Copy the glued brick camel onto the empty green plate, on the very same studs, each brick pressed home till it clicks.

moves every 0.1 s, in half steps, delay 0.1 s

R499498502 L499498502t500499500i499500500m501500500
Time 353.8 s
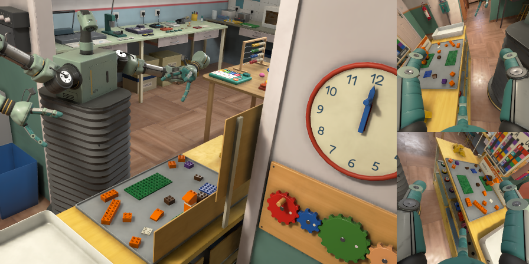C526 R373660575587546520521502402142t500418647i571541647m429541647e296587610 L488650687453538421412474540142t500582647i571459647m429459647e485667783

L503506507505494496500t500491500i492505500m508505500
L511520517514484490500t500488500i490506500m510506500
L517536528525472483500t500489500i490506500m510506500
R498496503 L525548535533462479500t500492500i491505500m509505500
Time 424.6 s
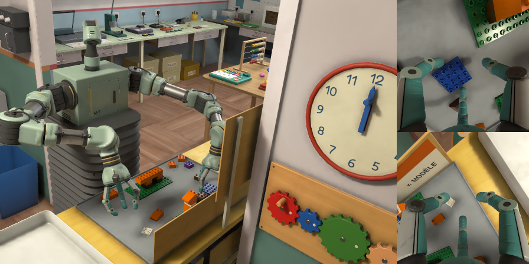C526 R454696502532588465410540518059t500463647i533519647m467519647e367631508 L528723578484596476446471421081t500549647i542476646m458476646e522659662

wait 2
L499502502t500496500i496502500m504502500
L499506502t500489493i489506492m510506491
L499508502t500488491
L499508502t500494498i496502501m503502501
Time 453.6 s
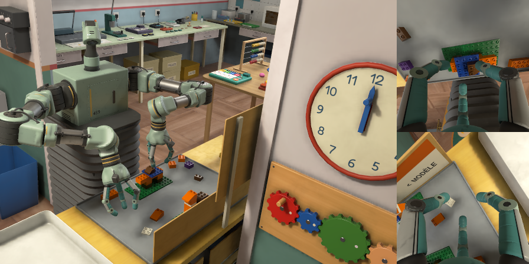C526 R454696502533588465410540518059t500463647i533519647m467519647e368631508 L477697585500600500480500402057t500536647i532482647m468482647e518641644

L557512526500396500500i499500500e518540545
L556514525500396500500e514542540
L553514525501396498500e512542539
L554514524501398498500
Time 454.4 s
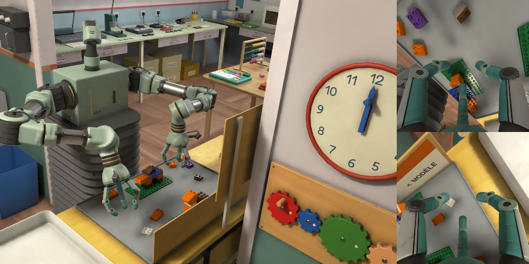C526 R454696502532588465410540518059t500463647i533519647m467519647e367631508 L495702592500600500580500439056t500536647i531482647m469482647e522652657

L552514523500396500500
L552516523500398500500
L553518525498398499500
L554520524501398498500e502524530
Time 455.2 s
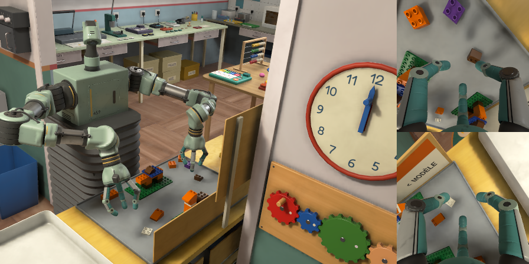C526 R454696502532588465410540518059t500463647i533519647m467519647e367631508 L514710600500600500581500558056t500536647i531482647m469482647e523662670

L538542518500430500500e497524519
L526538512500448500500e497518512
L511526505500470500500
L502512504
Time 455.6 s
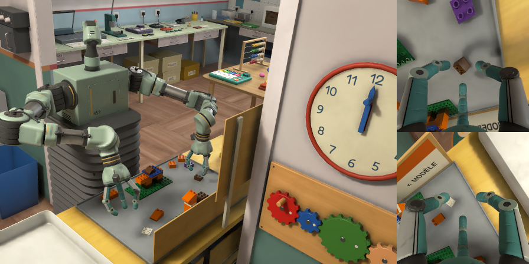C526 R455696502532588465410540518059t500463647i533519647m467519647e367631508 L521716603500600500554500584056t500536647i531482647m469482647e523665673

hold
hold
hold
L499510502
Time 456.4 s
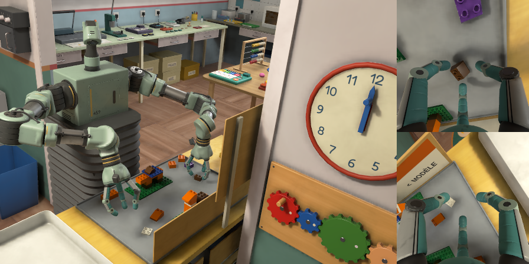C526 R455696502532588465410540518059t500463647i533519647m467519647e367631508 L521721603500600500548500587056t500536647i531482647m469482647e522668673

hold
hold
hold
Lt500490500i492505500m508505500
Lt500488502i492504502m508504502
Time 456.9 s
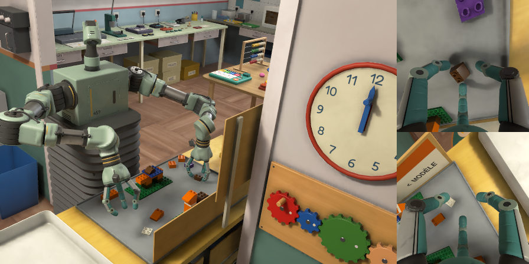C526 R455696502532588465410540518059t500463647i533519647m467519647e367631508 L521723603500600500548500588056t500536647i531482647m469482647e522669673

Lt500487502i492504502m508504502
Lt500485500i491505501m508505502
Lt500487498i489506499m510506500
Li488507498m511507499
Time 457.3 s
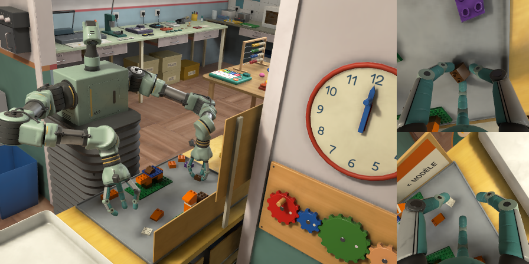C526 R455696502532588465410540518059t500463647i533519647m467519647e367631508 L521723603500600500548500588033t500520649i523487649m477487649e522669673

L499498502i487506497m513506497
Li486505496m514505496
Li486503496
Lt500498499m514503496
Lt500497499
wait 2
L497476501500502500500
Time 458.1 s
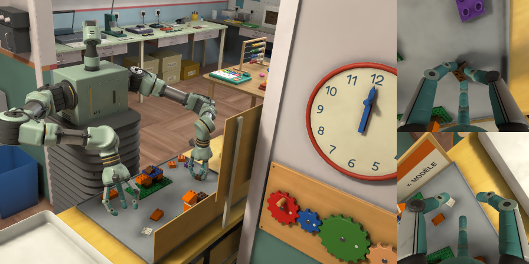C526 R454696502532588465410540518059t500463647i533519647m467519647e367631508 L521722603500600500548500588023t500512647i521491650m478491651e522669673

L493450500
L471414493499506497500
L444396487499510497500
L406400476501514498500
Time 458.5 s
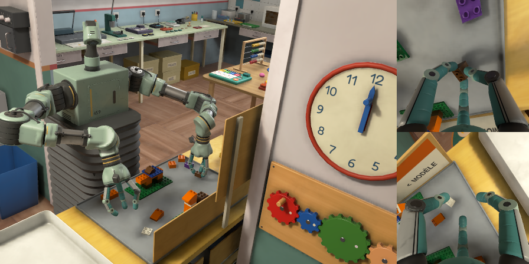C526 R455696502532588465410540518059t500463647i533519647m467519647e368631508 L520716603500600500549500587022t500511647i521492650m478491651e523665673

L376416466501516498500e499446430
L356438460501516498500
L347454459501518498500
L351468461501516498500
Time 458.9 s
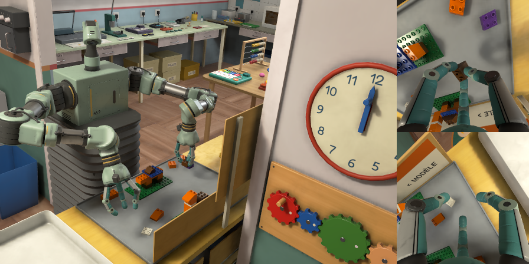C526 R454696502532588465410540518059t500463647i533519647m467519647e367631508 L499701596502600500557499582022t500511647i521491650m478491651e522655658

L362476466501514498500
L391486473501510498500
L421498481e473492436
L456508490e484496466
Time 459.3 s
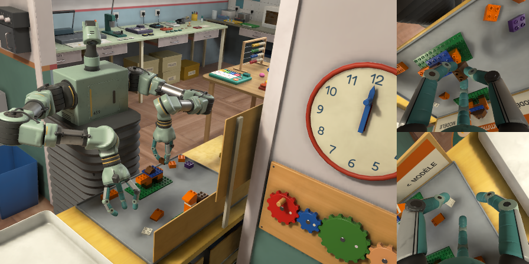C526 R454696502532588465410540518059t500463647i533519647m467519647e368631508 L479697591504600501563497578022t500511647i521491650m478491651e518654645

L479512496498500503500
L494512498
L500510500499500504500
L500506500
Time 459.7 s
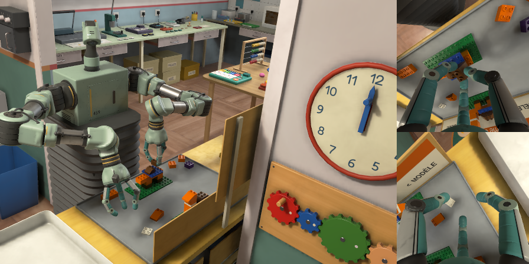C526 R454696502532588465410540518059t500463647i533519647m467519647e368631508 L473699589503600500564498577022t500511647i521491650m478491651e516654641

hold
hold
hold
hold
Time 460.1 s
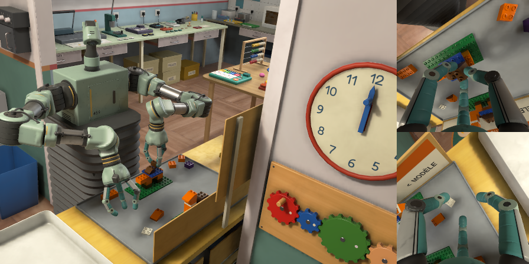C526 R454696502533588465410540518059t500463647i533519647m467519647e367631508 L473700589502600501564498577022t500511647i521491650m478491651e516655641

hold
hold
L501498506
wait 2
L501498503
hold
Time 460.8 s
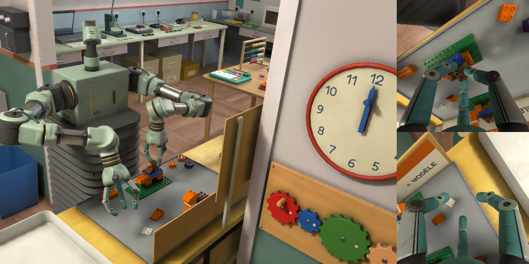C526 R454696502532588465410540518059t500463647i533519647m467519647e367631508 L473700589502600501564498577022t500511647i521491650m478491651e516655641

hold
L497500501499500497500
L497500498
L495502497
L495502497
L495506497
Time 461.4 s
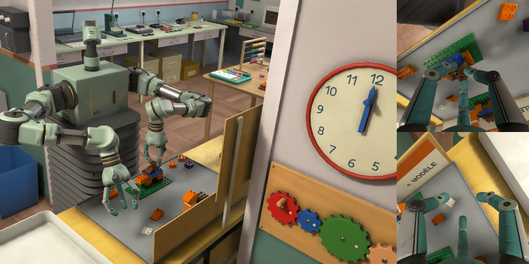C526 R454696502532588465410540518059t500463647i533519647m467519647e367631508 L473701588503600501564498577022t500511647i521491650m478491651e515655640

L497508501
L499510502499500502500
L501510503
L501512503
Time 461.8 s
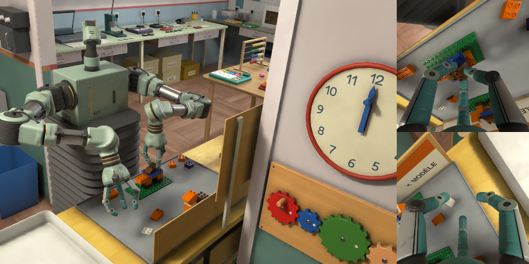C526 R454696502532588465410540518059t500463647i533519647m467519647e367631508 L472702588502600501564498577022t500511647i521491650m478491651e515657640

L501512503499500502500
L499514504
L499514504
L499514504t500502501
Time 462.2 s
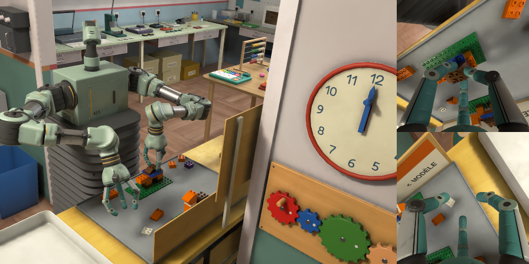C526 R454696502533588465410540518059t500463647i533519647m467519647e368631508 L472704588502600500564499577022t500511646i521491650m478491651e515658641

hold
L501508503502500501500t500503501
Lt500503501
Lt500504501
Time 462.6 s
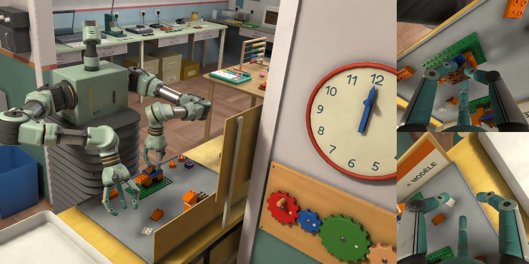C526 R454696502533588465410540518059t500463647i533519647m467519647e368631508 L472705588501600500564499577022t500512647i521492650m478491651e515659641

Lt500503501
L499506504t500501500i493501498m507501498
L499502504500500500500t500499500i500499500m500499500
L499500504t500501500i501499500m499499500
L499496504t500503500i502498500m498498500
L499484504t500505500i503498500m497498500
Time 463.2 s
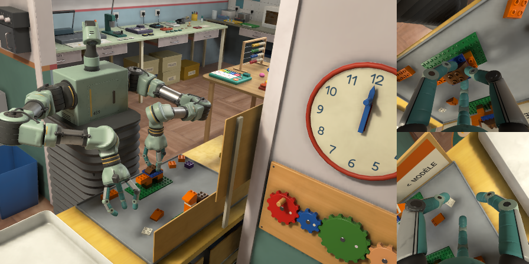C526 R454696502532588465410540518059t500463647i533519647m467519647e368631508 L472705588501600500564499577024t500512646i522492650m477491650e515659641

L499464504t500509500i504496498m496496498
L507450519500516500500t500515500i507493497m493493497
L522452546500544500500t500518500i509491497m491492497
L530466556500554500500i507494498m494494498
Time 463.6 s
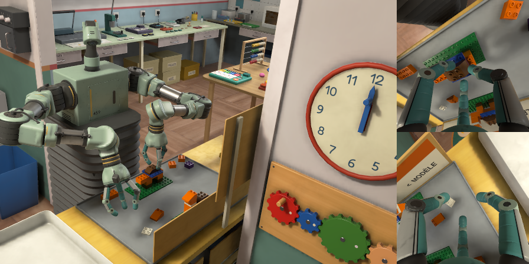C526 R454696502532588465410540518059t500463647i533519647m467519647e368631508 L472701588501600500565499576038t500523646i526488648m474487649e515656641

L523482544500540500500t500507500i503497499
Lm500499500
Lm501500500
L499498502
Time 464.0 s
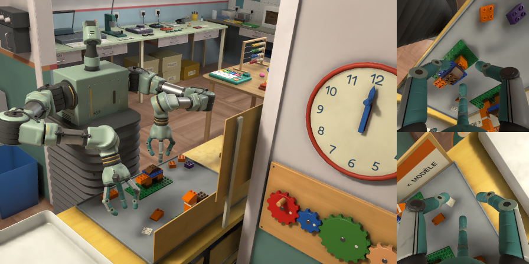C526 R455696502532588465410540518059t500463647i533519647m467519647e368631508 L476697595501600500581499558057t500536646i532482647m468482647e519651648

L499496502500500500500
L501498506500502500500t500496500i496502500m504502500
L508500520500514500500t500496499i495502499m506503498
L519504537500528500500t500487496i483509494m518510493
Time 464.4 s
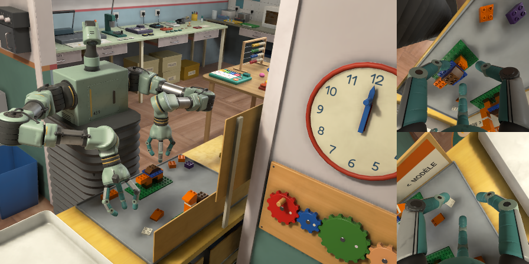C526 R454696502532588465410540518059t500463647i533519647m467519647e367631508 L476697595501600500582499558053t500534646i530483646m470483647e520650649

L530508556500550500500t500497499i496502499m504503499
L537510568500568500500t500489497i487508495m513508495
L540514574500584500500t500505502i507496503m492496503
L539516576502592501500
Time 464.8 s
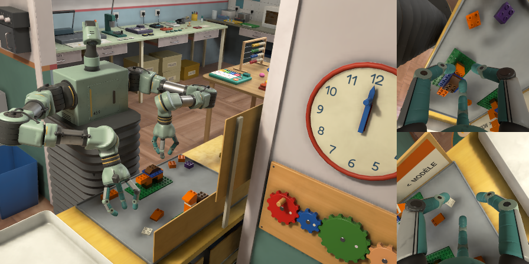C526 R454696502532588465410540518059t500463647i533519647m467519647e367631508 L481698604501600500595499532028t500524644i518490643m483490643e523648661

L538516573502596501500m490494504
L536516569502598501500t500503501
L534516565500600500500
L534516565500600500500
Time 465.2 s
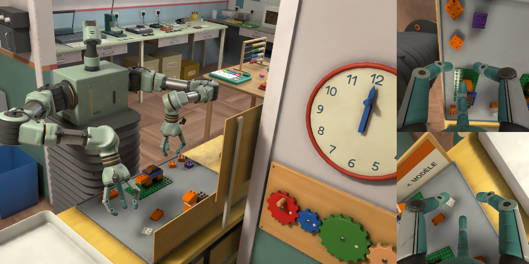C526 R454696502532588465410540518059t500463647i533519647m467519647e367631508 L487701614501600500599499484047t500531646i527484646m473484647e525646673

L534516565500600500500
L534520565502600501500
L534526565500600500500
L534534565500600500500
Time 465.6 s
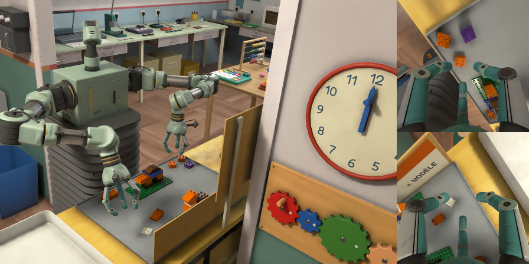C526 R455696502532588465410540518059t500463647i533519647m467519647e367631508 L493704625500600500574499433048t500532646i527484646m472484647e526643687

L531544561500594500500
L529550555500584500500
L520552539500566500500
L512548525500548500500
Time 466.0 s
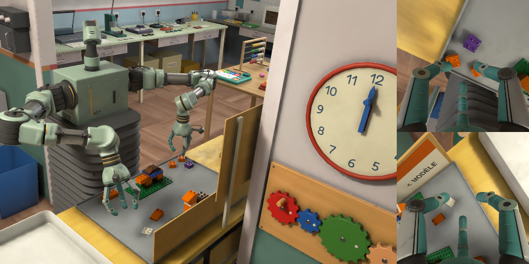C526 R455696502532588465410540518059t500463647i533519647m467519647e368631508 L499713636500600500523500403048t500532646i527484646m472484647e523644702

L504532512501528498500
hold
hold
L497498501500500500500
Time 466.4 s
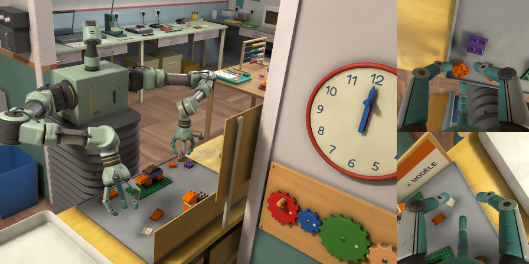C526 R455696502532588465410540518059t500463647i533519647m467519647e368631508 L500718638500600500506500400048t500532646i527484646m472484647e523645703

hold
hold
L497510501
L494520501
L493526503500498500500
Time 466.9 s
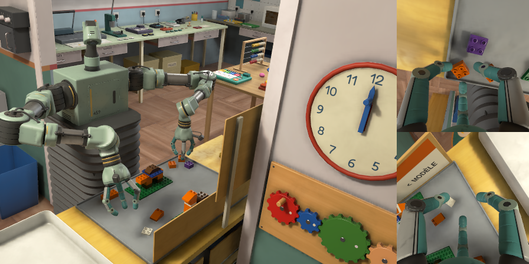C526 R455696502532588465410540518059t500463647i533519647m467519647e368631508 L500720638500600500506500400048t500532646i527484646m472484647e523646703

L496522502
hold
L499506502
hold
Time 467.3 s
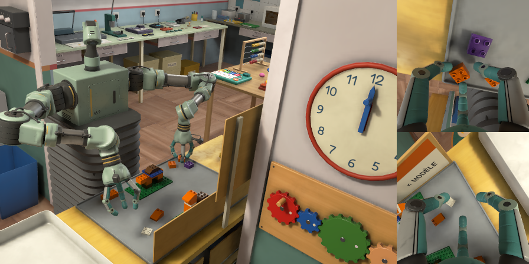C526 R455696502532588465410540518059t500463647i533519647m467519647e368631508 L500723638500600500507500400048t500532646i527484646m472484647e523648703

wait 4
L497496501
hold
hold
L498498499t500492500i493504500m508504500
Lt500489500i490506500m510506500
Lt500497500i498501500m502501499
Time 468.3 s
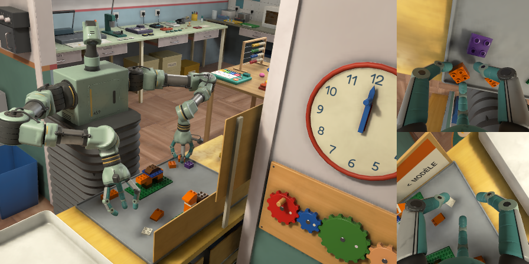C526 R455696502532588465410540518059t500463647i533519647m467519647e368631508 L500723638500600500507500400040t500527646i525486647m476486647e523648702

Lt500496498i493504497m507504496
Lt500491495i485508492m515508492
Lt500484493i477512488m523513488
Lt500487494i478510488m523511488
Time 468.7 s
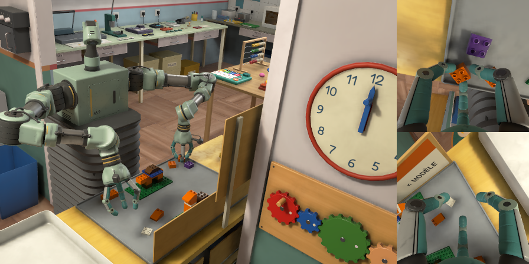C526 R455696502532588465410540518059t500463647i533519647m467519647e368631508 L500723638500600500507500400027t500519643i521491645m479491645e523648702

Li478509489
hold
hold
Li478508489
Lm523508489
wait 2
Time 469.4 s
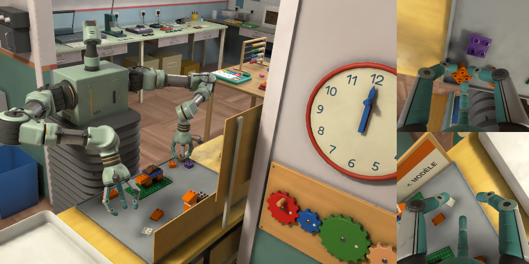C526 R455696502532588465410540518059t500463647i533519647m467519647e368631508 L500723638500600500507500400026t500517643i521492645m479492645e523648702

hold
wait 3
L497476501500502500500
L495452497500504500500
L488418485500512500500
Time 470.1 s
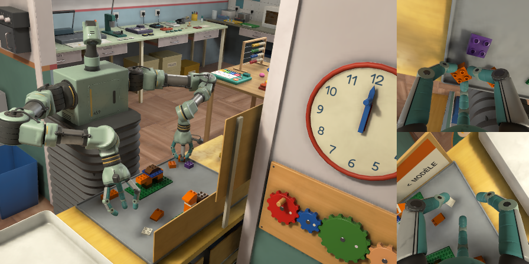C526 R455696502532588465410540518059t500463647i533519647m467519647e368631508 L499722638500600500507500400026t500517643i521492645m479492645e523648702

L478400468500518500500
L460396440500526500500
L443406412500532500500
L429430390500538500500e508450350
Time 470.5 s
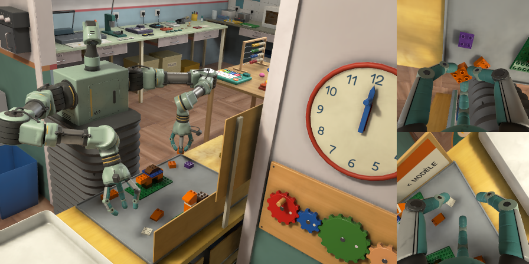C526 R455696502532588465410540518059t500463647i533519647m467519647e368631508 L497708634500600500498500400026t500517643i521492645m479492645e524640698

L423450377500542500500
L419466372500544500500t500491496i477507489m523508488
L417472371498544499500
L417474371498544499500
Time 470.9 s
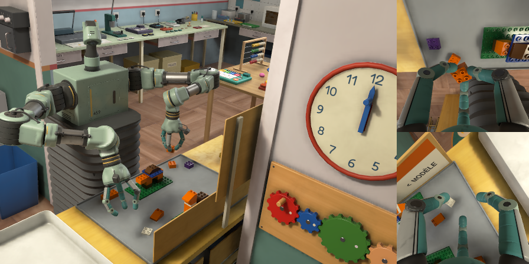C526 R455696502532588465410540518059t500463647i533519647m467519647e368631508 L483698611500600500472500404026t500517643i521492645m479492645e523631664

L417474371498544499500
L417478371500542500500
L418484374500540500500
L424500383498534499500
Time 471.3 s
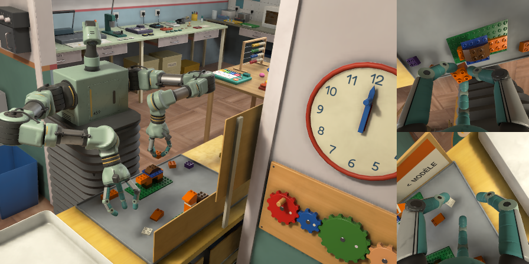C526 R454696502532588465410540518059t500463647i533519647m467519647e368631508 L469694589501600500449501414026t500517643i521492645m479492645e514627638

L435518399497528501500
L455534430497518501500
L475542462499512502500i477507489m524507488
L490536486498506499500
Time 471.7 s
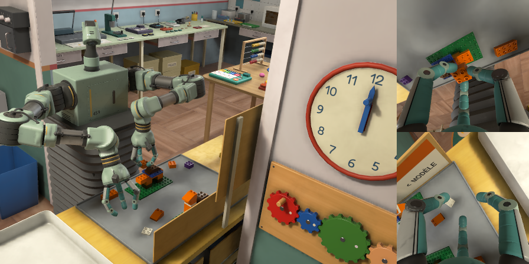C526 R454696502533588465410540518059t500463647i533519647m467519647e368631508 L459697573501600500436501423026t500517643i521492645m479492645e505630624

L497526498501502498500
L499516502502500497500
L499512502502500497500
hold
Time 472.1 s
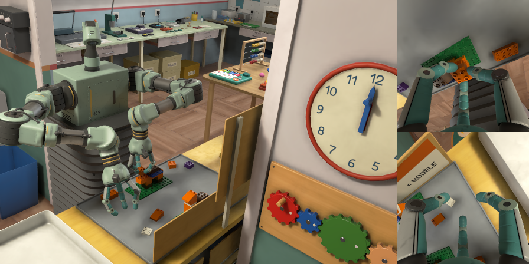C526 R455696502532588465410540518059t500463647i533519647m467519647e368631508 L458702571502600501435502424026t500517643i521492645m480491645e503632622

hold
hold
Li476506489
hold
Li476506488
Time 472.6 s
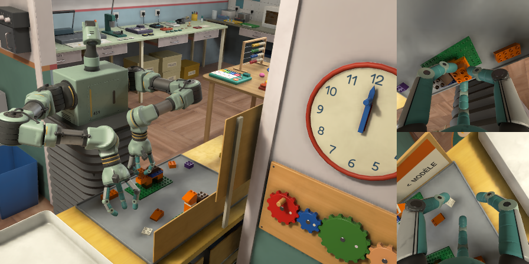C526 R454696502532588465410540518059t500463647i533519647m467519647e368631508 L458703571503600501435503424026t500517643i521491645m480491645e503632622

Lt500492496i476507488
hold
L499498504
hold
hold
Lm525507487
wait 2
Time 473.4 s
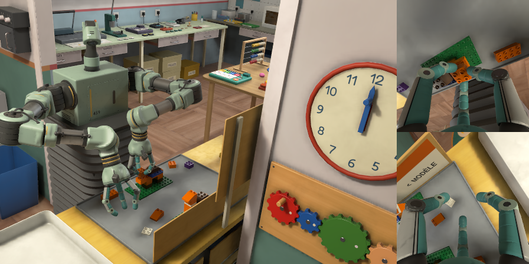C526 R454696502532588465410540518059t500463647i533519647m467519647e368631508 L458703571503600501435503424026t500517643i521491645m480491645e503632622

L499500504501500498500
L499504504502502497500
L499508504i476506488
L499510502502502497500
L499510502502500497500
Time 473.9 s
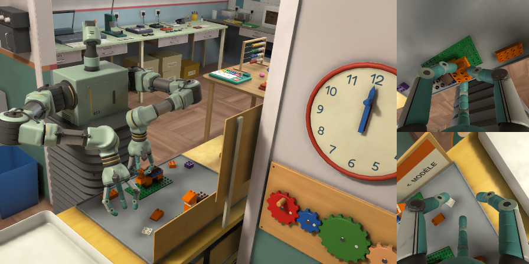C526 R454696502532588465410540518059t500463647i533519647m467519647e368631508 L458704572504600502435504424026t500517643i521491645m480491645e503632622

L499512502
L498512503502500497500
L498512503
L499512502
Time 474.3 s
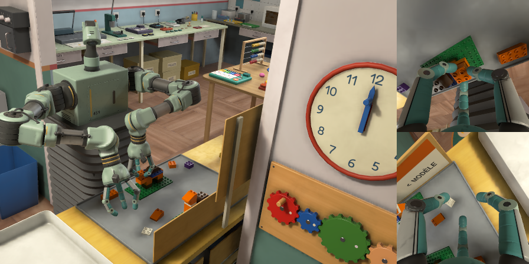C526 R454696502532588465410540518059t500463647i533519647m467519647e368631508 L458706572506600503435506425026t500517643i521491645m480491645e502633620

L501514503501500498500
Lt500493497m525507487
L501508503
hold
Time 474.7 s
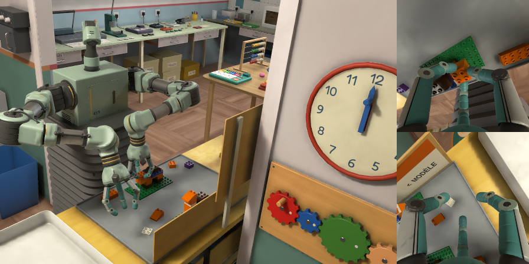C526 R454696502533588465410540518059t500463647i533519647m467519647e368631508 L458708572507600504435508425025t500517643i521491645m480491645e501634619

hold
Rt500498501i501501501m499501501
Rt500487504i511506503m489506503 Li476506488m525506488
Rt500475504i524514503m476514503
Rt500464500i532518500m468518500
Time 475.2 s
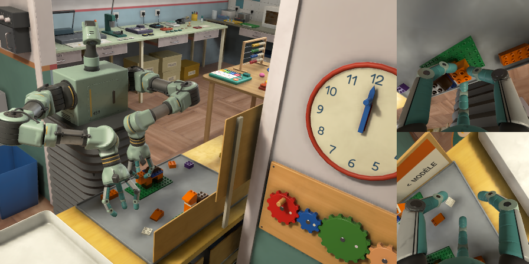C526 R454696502532588465410540518084t500449650i543525650m457525650e368631508 L458708572507600504435508425025t500517643i521491645m480491645e501634619

Rt500469496i528516496m472516496
Rt500481496
Rt500492498
Rt500497499
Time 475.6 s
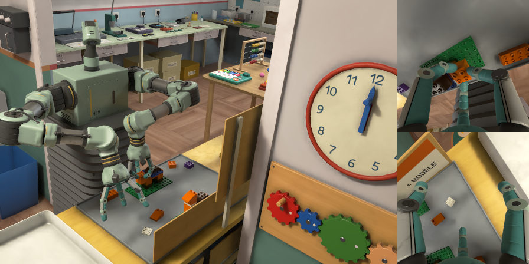C526 R454696502533588465410540518142t500419647i570540647m430540647e368631508 L458708572507600504435508425025t500517643i521491645m480491645e501634619

Ri501501500
Rt500505500i496498500m503498500 Lt500495498i481507491m519507491
R505500503t500513500i489494500m511494500 L501504503t500498499i492502497m508502497
R508502506502500501500t500512500i489494500m511494500 L501500503t500501500i500499500m500499500
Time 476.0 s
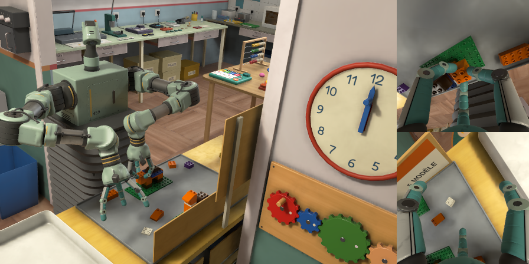C526 R454696502533588465410540518136t500424647i566538647m434538647e368631508 L458708572507600504435508425026t500517643i521491645m479491645e501634619

R512504508503500502500t500509500i490494500m510494500 L501498503t500502500i501499500m499499500
R513506509t500506500i490494500m510494500 L499494504t500503500i502499500m498499500
R513506509503500502500t500505500i490494500m510494500 L499476504t500504500i503498500m497498500
R513506509503500502500t500505500i490494500m510494500 L501456506500498500500t500512502i509493501m492493501
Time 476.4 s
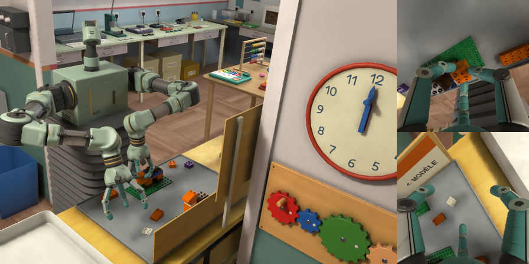C526 R456698503532589466410539518112t500434647i554531647m445531647e370632508 L458708572507600505435508425031t500520643i523490645m477490645e501634619

R516508508506500506500t500506500i490494500m510494500 L519432515497492498500t500513503i508493501m492493501
R521512512507500507500t500508500i490494500m510494500 L542420530493482493500t500511502i505495501m495495501
R526516512511500509500t500509500i490494498m510494498 L576428552486470488500t500506502
R527516513511500509500t500509500i490494494m510494494 L602448570483462486500t500503501i501499501m499499501e567468602
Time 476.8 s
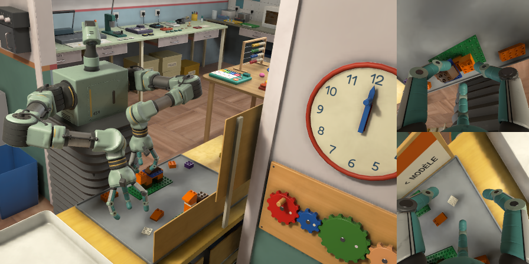C526 R460700504528591470408535520084t500444647i541523646m459523646e375632509 L464696575510599502441507419053t500534646i531483646m469483646e505625626

R527518513511500509500t500509500i490494490m510494490 L621474582478454486500t500502501
R527518513509500511500t500508499i490495488m510495488 L627488584475450483500t500501500i500499500
R526522512511500512500t500511494i496498494m504498494 L629496585472444484500
R526526512513500513500t500512490i497499496m503499496 L627498584469444485500
